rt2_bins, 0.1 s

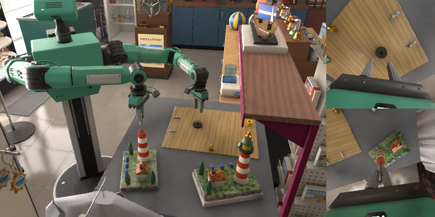R 525 224 275, 0 0 -100, 69 -72 0, 13. L 380 612 131, 1 0 -100, -100 -9 -1, 40. Base. Camera 1501 -85 954, -78 33 -53, 41 91 -2

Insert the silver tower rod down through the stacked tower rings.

0 128 128 123 128 128 128 255 128 128 128 128 128 128 161 128 128 128
